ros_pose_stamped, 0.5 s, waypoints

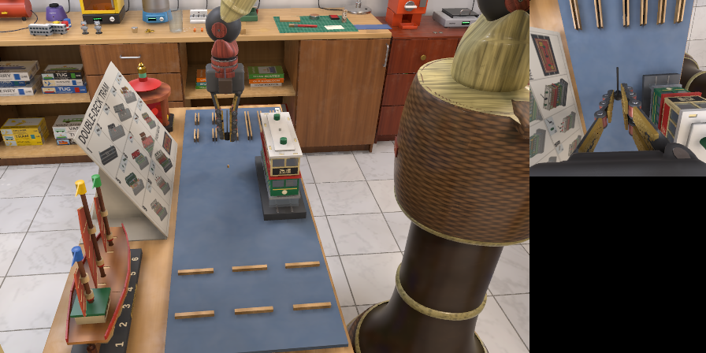R 637 -4 119, 0 0 -100, -97 -25 0, 14. Base. Camera 362 1057 711, 13 -82 -56, -99 -17 1
pose: {position: {x: 0.6365, y: -0.0036, z: 0.1192}, orientation: {x: 0.791, y: -0.612, z: 0.003, w: 0.000}}
gripper: {position: 0.0137}
base: {forward: 0.0000, left: 0.0000, turn_left: 0.000}

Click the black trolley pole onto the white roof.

pose: {position: {x: 0.5546, y: 0.0352, z: 0.2195}, orientation: {x: 0.791, y: -0.612, z: 0.000, w: 0.003}}
gripper: {position: 0.0003}
base: {forward: 0.0002, left: 0.0000, turn_left: 0.000}
